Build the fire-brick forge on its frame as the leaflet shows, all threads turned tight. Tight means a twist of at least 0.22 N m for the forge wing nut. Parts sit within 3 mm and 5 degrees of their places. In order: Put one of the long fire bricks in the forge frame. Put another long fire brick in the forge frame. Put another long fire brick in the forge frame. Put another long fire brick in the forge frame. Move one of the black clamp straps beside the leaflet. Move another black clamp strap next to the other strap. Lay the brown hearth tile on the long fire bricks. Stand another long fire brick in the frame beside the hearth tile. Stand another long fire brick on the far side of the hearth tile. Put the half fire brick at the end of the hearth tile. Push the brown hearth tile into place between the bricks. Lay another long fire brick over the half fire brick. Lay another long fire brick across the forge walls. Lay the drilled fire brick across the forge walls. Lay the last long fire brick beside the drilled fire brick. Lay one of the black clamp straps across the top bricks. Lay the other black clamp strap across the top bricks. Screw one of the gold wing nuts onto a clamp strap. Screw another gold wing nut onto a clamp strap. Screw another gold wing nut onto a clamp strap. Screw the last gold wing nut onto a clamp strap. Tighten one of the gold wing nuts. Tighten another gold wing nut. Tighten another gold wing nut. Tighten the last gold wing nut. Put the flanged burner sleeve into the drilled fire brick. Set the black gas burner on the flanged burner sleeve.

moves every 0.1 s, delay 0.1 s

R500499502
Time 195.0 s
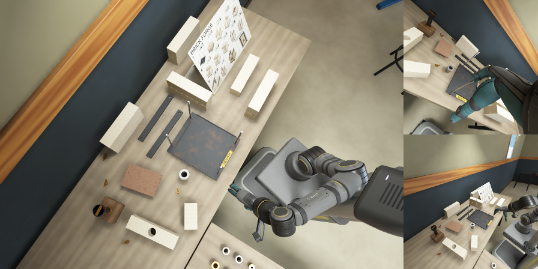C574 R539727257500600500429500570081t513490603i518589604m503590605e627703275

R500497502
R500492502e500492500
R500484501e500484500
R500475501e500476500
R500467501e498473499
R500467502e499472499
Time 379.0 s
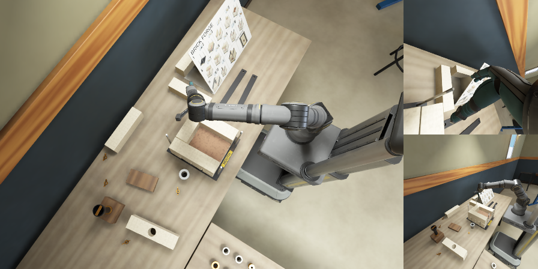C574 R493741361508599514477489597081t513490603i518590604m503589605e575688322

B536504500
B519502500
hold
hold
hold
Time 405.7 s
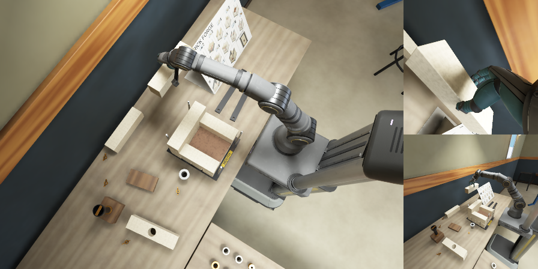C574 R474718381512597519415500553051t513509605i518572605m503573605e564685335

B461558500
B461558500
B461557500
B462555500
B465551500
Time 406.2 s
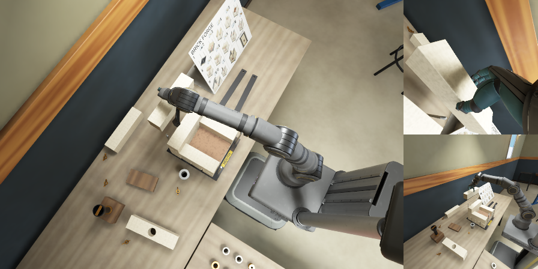C574 R476718345512597520415500553051t513509605i518572605m503573605e566685299

B470545500
B474538500
B480530500
B486521499
B492511499
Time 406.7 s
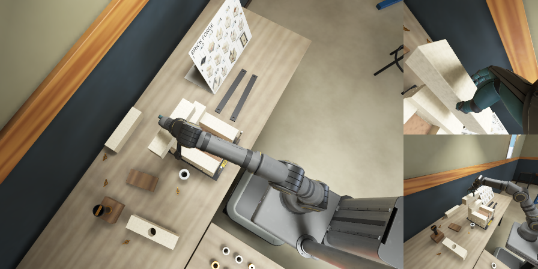C574 R477718320512597520416500553051t513509605i518572605m503573605e567685273

hold
Rt499525495
hold
hold
hold
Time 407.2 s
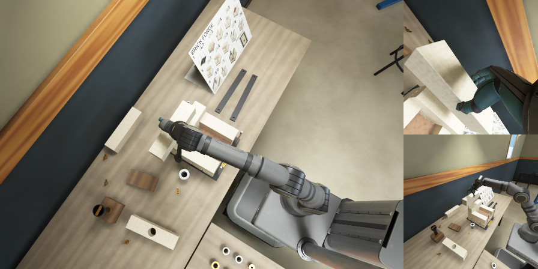C574 R478718319512597520416500554051t512508604i518572605m503573605e568685269

hold
hold
R515505503
R531512506500499500500
R548522510t502525496i500484499
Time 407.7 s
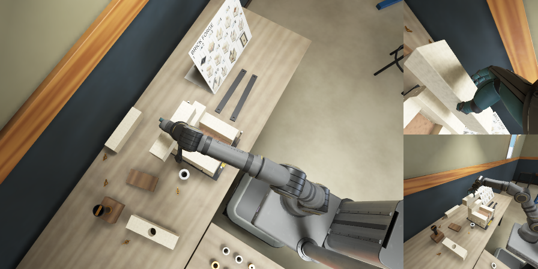C574 R479719319512597520416500554051t512508604i518572605m503573605e568685269

R558528511499498500500
R561536512499498500500
R558542511
R546550508t502528495i499483498
R532556505500499499500t502529494m500489499
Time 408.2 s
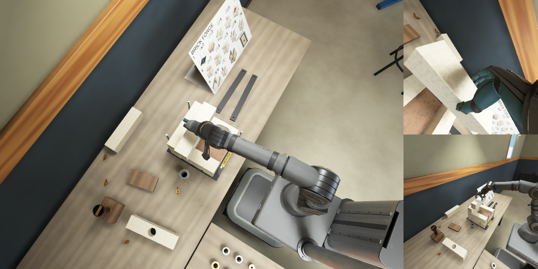C574 R499731323511597520414499552051t512508605i518572606m503572605e586675266

R518554503i499482498
R508546501
R503529500
R501514500
hold
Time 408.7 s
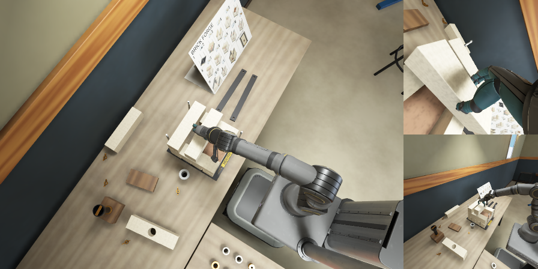C574 R507751324512597520414500551051t513508605i518572606m503572606e587674266

hold
Rt502527495i499483498m500490498
hold
R500501500
R499505500500501501500
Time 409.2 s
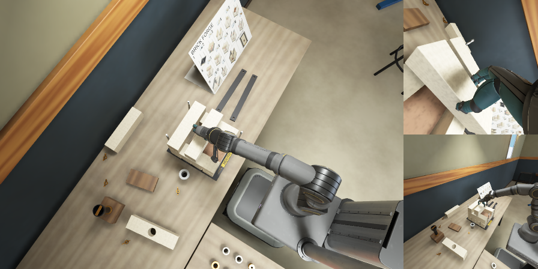C574 R507752324512597520414500551051t513508605i518572606m503572606e587674266

R499509499
R499509500
R500507500
hold
hold
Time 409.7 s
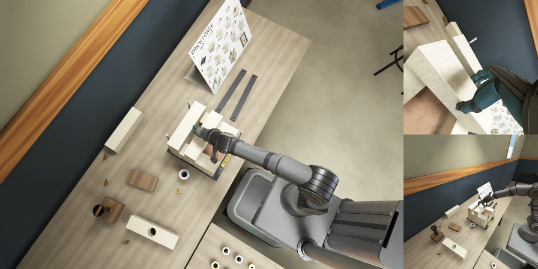C574 R507756324511597520414500552051t513508605i517572606m503572606e585675266

hold
R501501500t500521497i500487499m501493499
Rt500507500i500496500m500497500
Rt500499500i500501500m500501500
Rt500499500i500501500m500501500
R500500501t500498500i500502500m500502500
R500500501t500498500i500502500m500502500
Rt500493500i500505500m500505500
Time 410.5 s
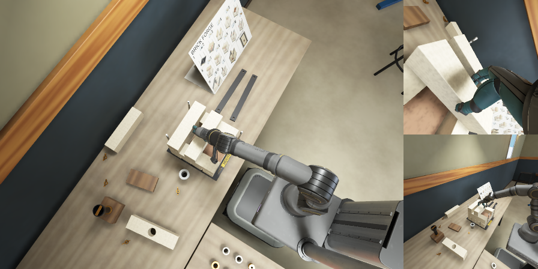C574 R507756324511597520414499552056t513506605i518574605m503574606e585675266

Rt500489500i500510500m500510500
Rt500489499i500511499m500511499
Rt500493499i500506499m500506499
Ri500501500
Rt500499500
